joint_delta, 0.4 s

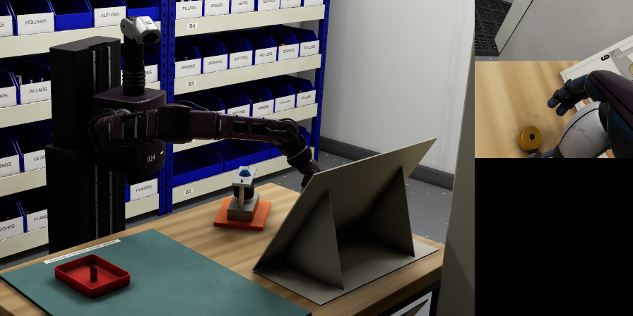R joints 112 29 -115 75 93 -50 33, 644 -106 48, -1 0 -100, 97 25 -1, 53, tips 12 6 105, 20 72 105, 5 72 106, -8 34 56, -18 32 50. Torso joints 504. Base. Camera 1176 -1876 759, -37 87 -31, 91 40 4

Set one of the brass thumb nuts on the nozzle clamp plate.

R495502496506489509510498t500503500i500498500m500497500l500500499 B500500500
